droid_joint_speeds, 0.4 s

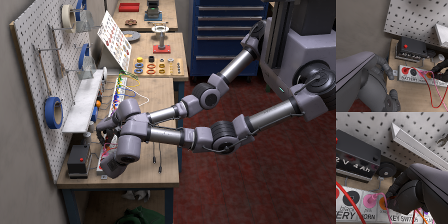R joints 47 -16 39 -41 -59 54, 723 -155 59, 6 -1 -100, 85 -53 6, 3, tips 14 38 125, 21 55 126, 5 56 125, -12 43 56, -28 40 51. L joints 52 -10 52 24 -82 38, 683 42 126, -29 -72 -63, -86 -9 50, 10, tips 16 -28 108, 22 -64 110, 5 -43 74, -11 -40 66, -27 -38 60. Torso joints 523. Base. Camera 682 1027 1000, -16 -81 -56, -98 19 0

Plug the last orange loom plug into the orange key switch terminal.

[-0.01, 0.00, -0.02, -0.01, 0.02, 0.02, 1.00, 0.006, 0.033, -0.025, -0.003, -0.017, -0.009, 0.000, -0.018, -0.011, 0.000, 0.000, 0.000, 0.000, 0.000, 0.000, 0.00, 0.00, 0.01, 0.00, 0.00, 0.00, 0.89, 0.000, 0.000, 0.000, 0.000, 0.000, 0.000, 0.000, 0.000, 0.000, 0.000, 0.000, 0.000, 0.000, 0.000, 0.000, 0.000, 0.000, 0.000, 0.000]
